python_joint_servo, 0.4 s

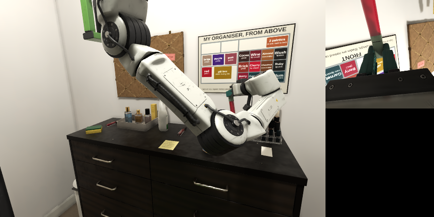R joints 98 44 -70 90 -75 65 114, 794 -261 240, 78 55 -30, -58 82 0, 18. Torso joints 563. Base. Camera -86 -313 361, 88 43 -22, 43 -90 -5
arm.servo_j([1.706, 0.765, -1.228, 1.565, -1.308, 1.129, 1.998])
arm.gripper.move(0.018)
torso.move(0.563)
base.move(0.000, 0.000, 0.000)

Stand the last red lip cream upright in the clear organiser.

arm.servo_j([1.653, 0.603, -1.081, 1.373, -1.269, 0.820, 1.798])
arm.gripper.move(0.011)
